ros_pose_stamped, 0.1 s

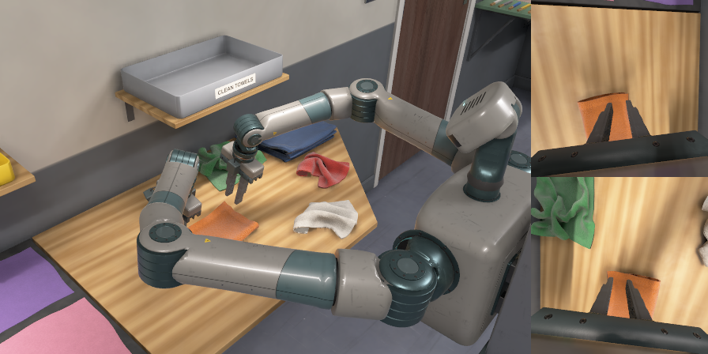R 739 28 86, 27 1 -96, -96 -1 -27, 30. L 736 259 85, 28 0 -96, 96 1 28, 31. Base. Camera -207 891 1015, 57 -60 -56, -73 -69 0
right_pose: {position: {x: 0.7391, y: 0.0282, z: 0.0857}, orientation: {x: -0.704, y: 0.696, z: -0.095, w: 0.099}}
right_gripper: {position: 0.0296}
left_pose: {position: {x: 0.7362, y: 0.2586, z: 0.0854}, orientation: {x: 0.697, y: 0.703, z: 0.099, w: 0.099}}
left_gripper: {position: 0.0309}
base: {forward: 0.0000, left: 0.0000, turn_left: 0.000}

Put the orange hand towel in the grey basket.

right_pose: {position: {x: 0.7193, y: 0.0323, z: 0.0798}, orientation: {x: -0.710, y: 0.693, z: -0.088, w: 0.093}}
right_gripper: {position: 0.0376}
left_pose: {position: {x: 0.7158, y: 0.2551, z: 0.0788}, orientation: {x: 0.698, y: 0.704, z: 0.092, w: 0.092}}
left_gripper: {position: 0.0374}
base: {forward: -0.0001, left: 0.0000, turn_left: 0.000}
